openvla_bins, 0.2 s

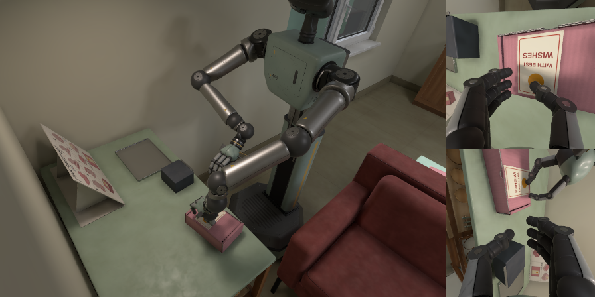R -28 113 1233, -56 82 -13, -32 -35 -88, 21, tips 0 -20 145, 23 19 147, 0 18 147, -23 18 146. L -82 264 1140, -25 38 89, 60 78 -17, 31, tips 0 25 145, 23 -23 146, 0 -23 146, -23 -23 146. Base. Camera 1824, 7 -75 -65

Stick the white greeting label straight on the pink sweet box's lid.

128 128 128 128 128 128 41 128 128 128 128 128 128 128 128 128 128 128 128 129 123 124 127 127 126 74 128 127 128 128 128 128 128 128 128 128 128 128 128 128 128
